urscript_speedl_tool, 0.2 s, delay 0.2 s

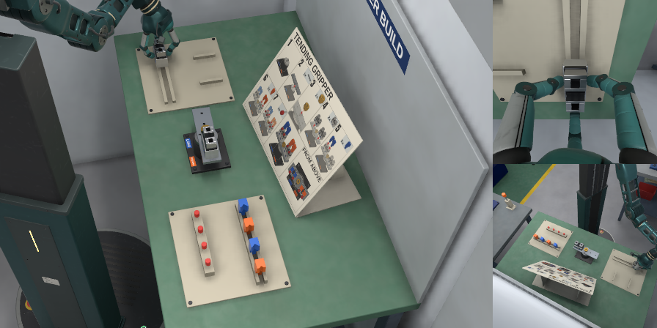R -229 1501 1573, 0 100 1, -96 0 29, 40, tips 0 -28 153, 26 15 153, -24 14 153. Base. Camera 1548, 2 80 60, 100 -2 0

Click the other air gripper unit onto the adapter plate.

speedl(in_tool([0.000, 0.000, 0.000, 0.00, 0.00, 0.00]), a=5)
rq_move(221)
set_thumb([0.000, 0.075, -0.057])
set_index([-0.082, -0.044, -0.087])
set_middle([0.083, -0.047, -0.086])
set_base([0.000, 0.000, 0.00])
